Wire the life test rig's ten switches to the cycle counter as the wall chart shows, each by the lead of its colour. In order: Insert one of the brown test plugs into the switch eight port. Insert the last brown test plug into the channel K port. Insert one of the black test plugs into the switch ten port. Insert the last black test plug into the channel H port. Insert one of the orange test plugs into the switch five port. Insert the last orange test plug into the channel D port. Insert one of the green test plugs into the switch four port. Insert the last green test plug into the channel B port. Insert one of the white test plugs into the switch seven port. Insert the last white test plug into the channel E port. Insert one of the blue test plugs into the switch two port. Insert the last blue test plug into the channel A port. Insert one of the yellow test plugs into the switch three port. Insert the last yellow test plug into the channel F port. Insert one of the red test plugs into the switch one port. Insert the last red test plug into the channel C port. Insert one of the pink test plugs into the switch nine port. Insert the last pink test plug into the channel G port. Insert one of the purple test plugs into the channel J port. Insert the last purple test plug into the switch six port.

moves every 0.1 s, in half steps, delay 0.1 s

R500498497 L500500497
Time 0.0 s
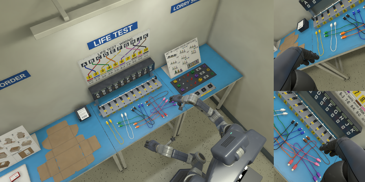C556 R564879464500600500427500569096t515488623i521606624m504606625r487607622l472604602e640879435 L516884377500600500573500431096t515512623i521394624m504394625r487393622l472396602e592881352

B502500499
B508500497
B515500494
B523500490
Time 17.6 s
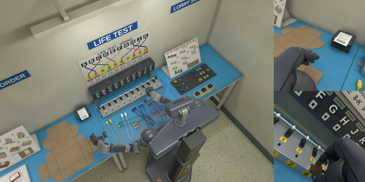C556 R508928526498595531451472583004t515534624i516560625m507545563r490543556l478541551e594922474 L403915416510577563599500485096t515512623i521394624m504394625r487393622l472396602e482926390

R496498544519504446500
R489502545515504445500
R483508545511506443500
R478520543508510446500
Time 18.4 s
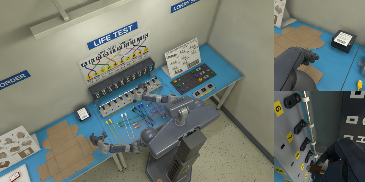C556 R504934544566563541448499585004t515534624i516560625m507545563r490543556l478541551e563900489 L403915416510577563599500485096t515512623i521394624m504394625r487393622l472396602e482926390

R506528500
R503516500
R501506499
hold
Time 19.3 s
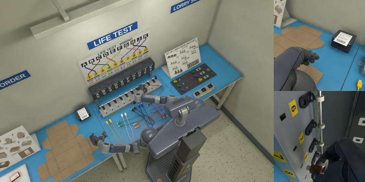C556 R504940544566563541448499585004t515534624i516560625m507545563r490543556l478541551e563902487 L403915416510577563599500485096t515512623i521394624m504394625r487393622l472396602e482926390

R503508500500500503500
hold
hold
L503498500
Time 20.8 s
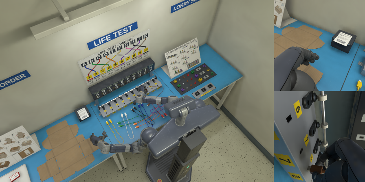C556 R505944544563565542449494586003t514534624i516560625m507545563r490543556l478541551e563902486 L403915416510577563599500485096t515512623i521394624m504394625r487393622l472396602e482926390

R507504496503500503500t503518494i503482493
R508508494506500503500t505528488i505472487
R511514494507500504500t505529487i505470485
R511520494510500507500t504530486i505469484
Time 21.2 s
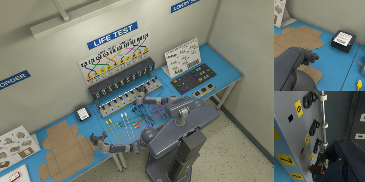C556 R505944544562565545449490585002t515536623i516560625m507545563r490543556l478541551e564903486 L403915416510577563599500485096t515512623i521394624m504394625r487393622l472396602e482926390

R513524493511502508500t504529487i506469484
R515528493510502507500t505528487
R515532493507500504500
R514534494504500504500t506528487i506468485
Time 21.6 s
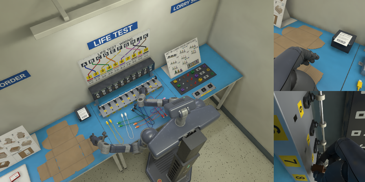C556 R505946543557564552450477584001t512538623i515562625m507545563r490543556l478541551e566906485 L403915415510577563599500485096t515512623i521394624m504394625r487393622l472396602e482926390

R514532497
hold
R514528500494502497500
R516526501
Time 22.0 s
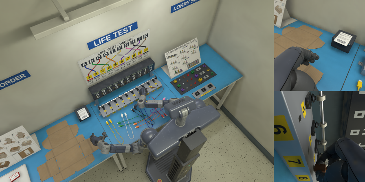C556 R505947542556563554450474582000t508540621i515565626m507545563r490543556l478541551e567907484 L403915415510577563599500485096t515512623i521394624m504394625r487393622l472396602e482926390

hold
hold
hold
R506502503484502493500t510521491i506466485
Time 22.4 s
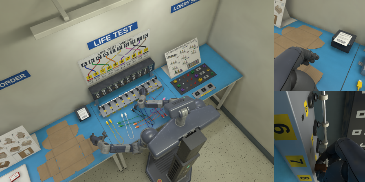C556 R505948543556563553450475583000t507541621i516565626m507545563r490543556l478541551e567907484 L403915416510577563599500485096t515512623i521394624m504394625r487393622l472396602e482926390

R497488506476502488500t511518493i505470487
R497490506484502490500t509516494i504473489
Rt508517494i504477491
R501494499t507517494i503480493
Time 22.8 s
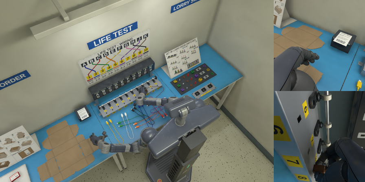C556 R505947544561565545450487586002t510537623i518562626m507545563r490543556l478541551e564904485 L403915416510577563599500485096t515512623i521394624m504394625r487393622l472396602e482926390

Rt504516494i500481493
R501496499499498499500t504512496i501486495
R501494501493498496500t501504499i500495499
R501492504489500494500t501499500i501501500
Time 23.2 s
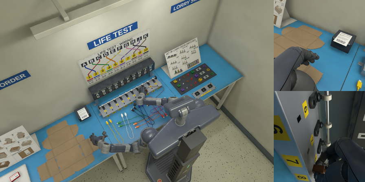C556 R505947544561565545449489585002t510536623i516562626m507545563r490543556l478541551e564904485 L403915416510577563599500485096t515512623i521394624m504394625r487393622l472396602e482926390

R501494504491500494500t500499500i501502500
R501496501t499498500i501504500
Rt500498499i501504500
Rt499498499i500502500
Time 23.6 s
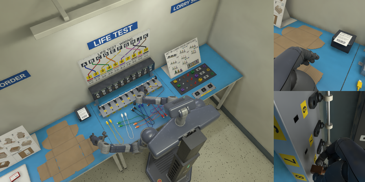C556 R505946544563565542449495586008t511532624i518565626m507545563r490543556l478541551e563902486 L403915416510577563599500485096t515512623i521394624m504394625r487393622l472396602e482926390

hold
hold
Rt502498501i499499500m500499504r500499504l500500502
Rt503498501i498500500m500500506l500499503
R506500500t503498501m500500506r500498507l501497504
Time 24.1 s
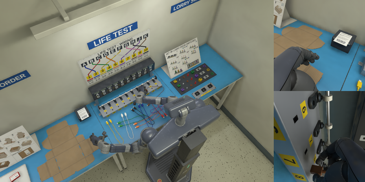C556 R504946544563565542449495586010t511530623i517566626m507544565r490542557l478541552e562902486 L403915416510577563599500485096t515512623i521394624m504394625r487393622l472396602e482926390

Rt503498501i499500500m500500506r500500504l501498505
Rm500500502r500501504l500500503
Rm500500502r500500502l500500503
Rm500500502r500500502
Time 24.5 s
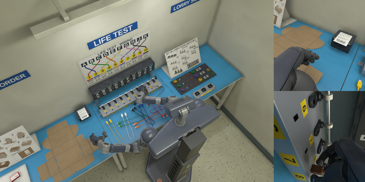C556 R505946544563565541449495586013t515528624i516566626m507544571r490542563l478540557e563903486 L403915416510577563599500485096t515512623i521394624m504394625r487393622l472396602e482926390

hold
R497496494r500499501l501500502
R487492490m500500501r500499501
R481478482499502501500m500499501
R483460472r500499501
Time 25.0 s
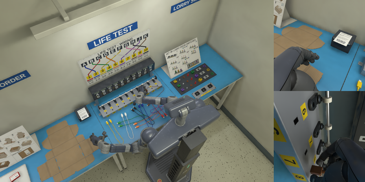C556 R503945543563565542449495586013t515527625i516566626m507544573r490541565l479539560e561902485 L403915416510577563599500485096t515512623i521394624m504394625r487393622l472396602e482926390

R490448470486500506500
R504442473462502513500
R517444477449502517500
R522454477445498519500
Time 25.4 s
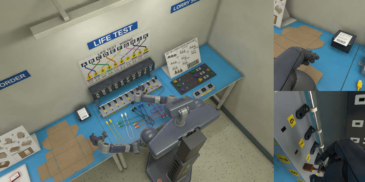C556 R501935537560574531450504587012t515528625i516566626m507543574r490540566l479539560e561900487 L403915416510577563599500485096t515512623i521394624m504394625r487393622l472396602e482926390

R528466477446494520500
R532472476449492523500e536504518
R535482476451490527500
R537490474454488533500
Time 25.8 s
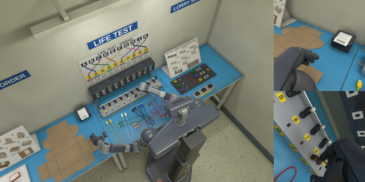C556 R505928530546589500444529577012t515528625i516566626m507543574r490540566l479539560e568900491 L403915416510577563599500485096t515512623i521394624m504394625r487393622l472396602e482926390

R536502471458488537500
R535514473464490543500
R531524477468492547500
R527532479474496550500
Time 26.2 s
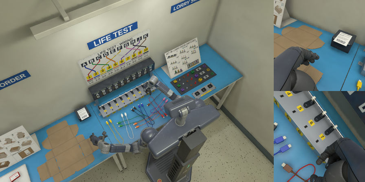C556 R512928523520594474428532561012t515528625i516566626m507543574r490540566l479539560e579909488 L403915416510577563599500485096t515512623i521394624m504394625r487393622l472396602e482926390

R524540481475502551500
R522546483475506551500
R520550483478510548500
R520554483481512543500
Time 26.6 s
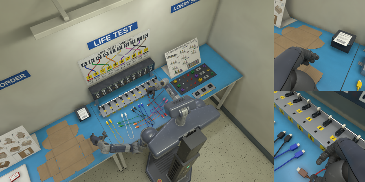C556 R515938518479586454418510557012t515528625i516566626m507543574r490540566l479539560e591924469 L403915416510577563599500485096t515512623i521394624m504394625r487393622l472396602e482926390

R515552484486508531500
R510542490
R504526496
R501510499500500500500
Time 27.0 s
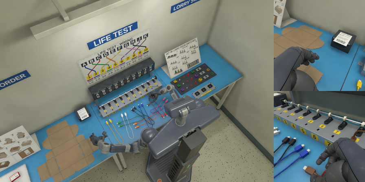C556 R517947515461577449420500560012t515528625i516566626m507543574r490540566l479539560e594927461 L403915416510577563599500485096t515512623i521394624m504394625r487393622l472396602e482926390

R501502499
hold
hold
hold
hold
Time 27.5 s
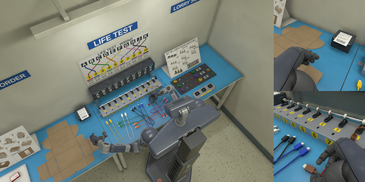C556 R517949515461577449420500561012t515528625i516566626m507543574r490540566l479539560e594927460 L403915416510577563599500485096t515512623i521394624m504394625r487393622l472396602e482926390

R500498500
hold
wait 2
R491504492500514500500
R480510483500528500500
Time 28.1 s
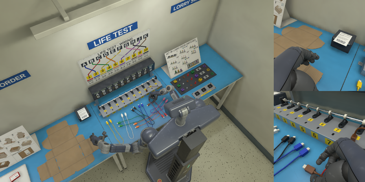C556 R517948515461577449420500560012t515528625i516566626m507543574r490540566l479539560e594927460 L403915416510577563599500485096t515512623i521394624m504394625r487393622l472396602e482926390

R479514479500528500500
R480518483500524500500
R487522490500514500500
R499524496
